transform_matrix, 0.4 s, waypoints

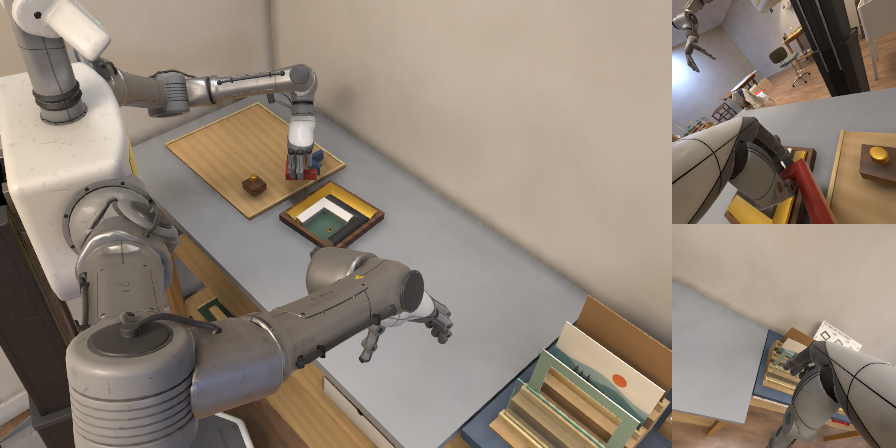R 428 -419 377, 0 0 -100, 100 0 0, 104, tips 9 -10 133, 25 112 135, 6 113 135, -11 113 131. L 555 330 109, -2 -6 -100, 41 91 -7, 15, tips 16 -34 134, 25 -64 135, 7 -65 135, -11 -46 60. Base. Camera 81 -916 1194, 31 65 -69, 91 -42 1
right matrix: 0.000 1.000 -0.003 0.428 1.000 0.000 -0.002 -0.419 -0.002 -0.003 -1.000 0.377; gripper: 0.104; thumb: 0.009 -0.010 0.133; index: 0.025 0.112 0.135; middle: 0.006 0.113 0.135; ring: -0.011 0.113 0.131
left matrix: -0.913 0.407 -0.023 0.555 0.408 0.911 -0.063 0.330 -0.005 -0.067 -0.998 0.109; gripper: 0.015; thumb: 0.016 -0.034 0.134; index: 0.025 -0.064 0.135; middle: 0.007 -0.065 0.135; ring: -0.011 -0.046 0.060
base: 0.000 0.000 0.000

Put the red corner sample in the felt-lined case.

right matrix: 0.000 1.000 -0.002 0.428 1.000 0.000 -0.001 -0.419 -0.001 -0.002 -1.000 0.377; middle: 0.007 0.113 0.135
left matrix: -0.590 0.805 -0.062 0.546 0.808 0.588 -0.044 0.234 0.001 -0.076 -0.997 0.099; gripper: 0.001; thumb: 0.017 -0.056 0.127; index: 0.023 -0.052 0.131; middle: 0.007 -0.057 0.132
